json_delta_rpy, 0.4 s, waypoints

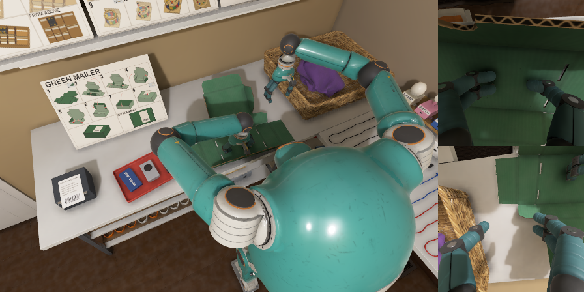R 515 -197 160, -9 1 -100, 0 100 1, 75, tips 0 -46 146, 12 45 147, -12 45 146. L 421 30 4, 17 -4 -98, 2 100 -4, 46, tips 0 32 130, 12 -30 130, -12 -31 130. Base. Camera -119 346 936, 52 -22 -83, -37 -93 2

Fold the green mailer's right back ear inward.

{"right": {"position": {"x": 42.0, "y": -39.3, "z": -65.3}, "rotation": {"roll": -0.1, "pitch": 0.6, "yaw": 0.0}, "thumb": {"thumb_x": 0.0, "thumb_y": 0.2, "thumb_z": -0.4}, "index": {"index_x": 0.0, "index_y": -0.8, "index_z": -0.2}, "middle": {"middle_x": 0.0, "middle_y": 0.5, "middle_z": 0.2}}, "left": {"position": {"x": -0.4, "y": 2.7, "z": -14.4}, "rotation": {"roll": 0.1, "pitch": -0.1, "yaw": -0.1}, "grip": 0.37, "thumb": {"thumb_x": 0.0, "thumb_y": 1.5, "thumb_z": 4.1}, "index": {"index_x": 0.0, "index_y": 4.4, "index_z": 1.5}, "middle": {"middle_x": 0.0, "middle_y": 0.7, "middle_z": 0.2}}, "base": {"forward": 0.0, "left": 0.1, "turn_left": 0.0}}
